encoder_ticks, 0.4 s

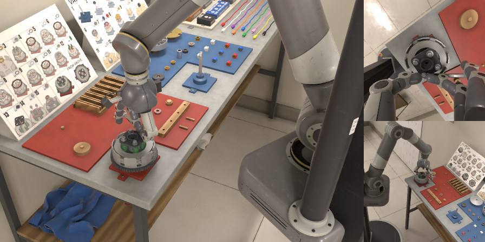R joints -32 20 2 116 -15 53 26, 445 259 109, -2 -1 -100, 100 -9 -2, 8, tips 0 -17 159, 30 95 176, 0 14 161, -30 94 176. Torso joints 754. Base. Camera -366 689 862, 65 -45 -61, -57 -82 1
1680,2274,2068,3368,1881,2651,2342,8,0,-17,159,30,95,176,0,14,161,-30,94,176,754,0,0,2048

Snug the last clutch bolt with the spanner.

1679,2274,2068,3368,1881,2650,2342,9,0,-19,159,30,95,176,0,16,161,-30,94,176,754,0,0,2048
